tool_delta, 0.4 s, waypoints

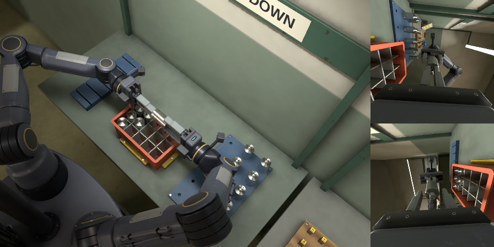R -27 940 520, -72 1 69, 1 100 0, 50. L -82 939 573, 72 2 -69, 1 -100 -1, 8. Base. Camera 1138, 2 87 49, 100 -3 0

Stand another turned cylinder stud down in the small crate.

R496515453472500500500 L490495489529500500492 B500500500
